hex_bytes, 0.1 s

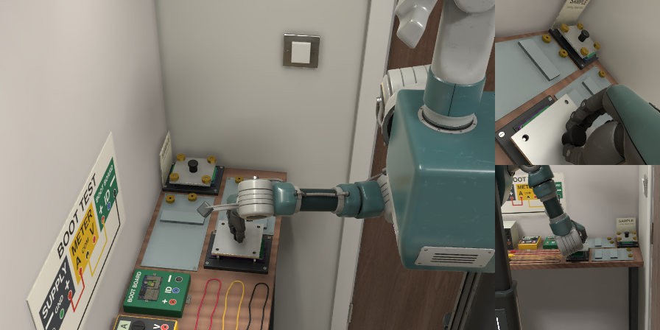R -23 1048 1080, -1 100 3, -22 -3 98, 15, tips 15 29 124, 24 58 126, 6 59 125, -10 43 58, -22 41 53. Base. Camera 1108, 0 62 79, 100 0 0

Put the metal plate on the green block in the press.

8087FF81E800800800FE5800800800800800800800800800800800800800800800800800800
